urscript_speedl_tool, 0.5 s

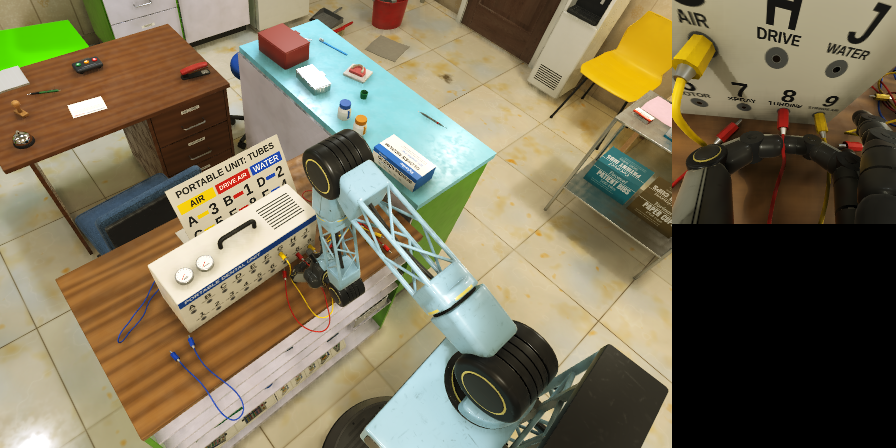R 13 1273 767, -44 61 66, 75 -15 64, 0, tips 0 -11 152, 30 97 175, 0 6 155, -30 94 176. Base. Camera 1303, 8 80 59, 100 -9 0

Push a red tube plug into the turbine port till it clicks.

speedl(in_tool([-0.015, 0.003, -0.032, 0.00, 0.00, 0.00]), a=5)
rq_move(213)
set_thumb([0.000, -0.044, 0.018])
set_index([0.000, 0.053, -0.034])
set_middle([0.000, 0.072, 0.028])
set_ring([0.000, 0.048, -0.030])
set_base([0.001, 0.000, 0.000])
